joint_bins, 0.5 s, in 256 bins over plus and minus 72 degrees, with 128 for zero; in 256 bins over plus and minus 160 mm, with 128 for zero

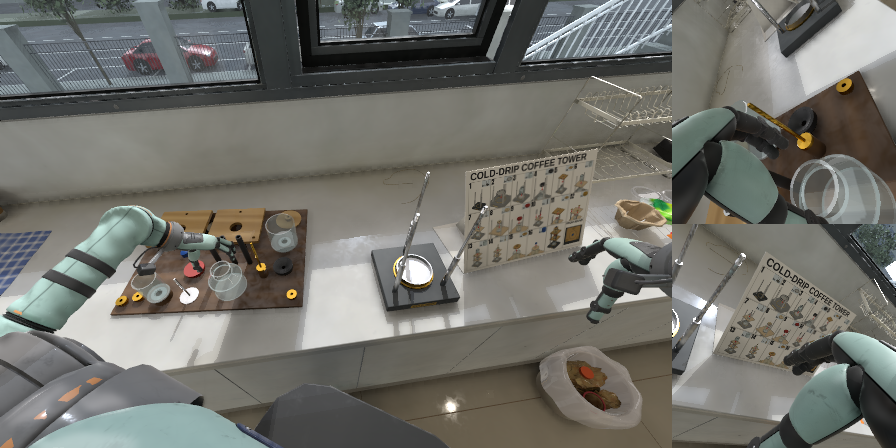R joints 41 57 -16 138 104 -136 110, 398 -225 1117, 0 0 -100, 100 0 0, 81, tips 13 -10 103, 18 89 104, 3 90 105. L joints -18 55 19 105 109 -81 -25, 317 460 916, 0 -1 -100, -76 65 0, 66, tips 13 0 105, 18 -78 105, 3 -78 105. Torso joints 326. Base. Head 22 45. Camera 92 32 1455, 62 27 -74, 38 -93 -2

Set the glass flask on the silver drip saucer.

128 128 128 128 128 128 128 255 128 128 128 128 128 128 128 128 128 130 122 123 122 123 131 120 210 128 128 128 128 128 128 128 128 128 128 128 128 128 128 128
